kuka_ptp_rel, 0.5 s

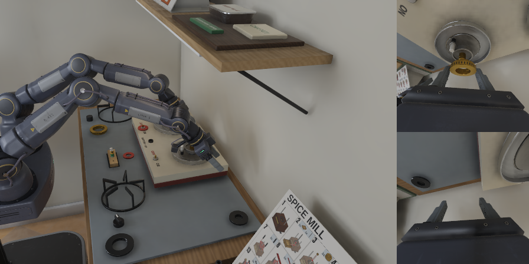R joints -20 63 -57 55 38 35 -13, 768 -296 147, 63 -14 -77, 22 98 0, 78. L joints -23 66 7 40 -17 48 -13, 715 -109 176, 44 -38 -81, 65 76 0, 63. Torso joints 474. Base. Camera 348 -1190 827, 31 81 -50, 94 -33 4

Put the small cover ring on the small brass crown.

R: PTP_REL {A1 12.80, A2 6.15, A3 -4.30, A4 -11.34, A5 3.42, A6 1.02, A7 6.49}
L: PTP_REL {A1 -0.67, A2 4.10, A3 -0.29, A4 -4.63, A5 -0.14, A6 0.39, A7 0.22}
L: GRIP(56.9)
